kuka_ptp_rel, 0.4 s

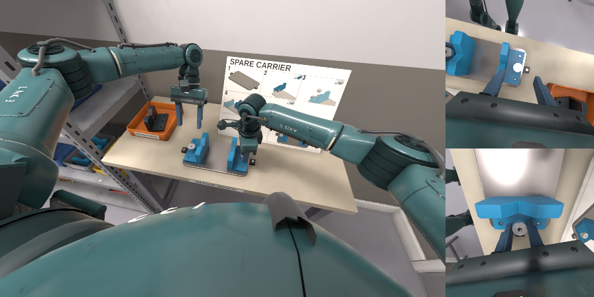R joints 72 2 -88 72 -107 86 -38, 462 53 40, -1 -1 -100, 95 31 -1, 29. L joints 89 40 -99 73 108 -101 38, 470 263 129, -43 -4 -90, -9 100 0, 60. Torso joints 445. Base. Head 18 51. Camera 101 23 517, 60 19 -78, 30 -95 0

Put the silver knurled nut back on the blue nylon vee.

R: PTP_REL {A1 -3.08, A2 -0.17, A3 4.64, A4 0.07, A5 -4.20, A6 3.15, A7 45.88}
R: GRIP(0.2)
L: PTP_REL {A1 0.02, A2 0.05, A3 0.01, A4 0.11, A5 0.00, A6 0.01, A7 0.06}
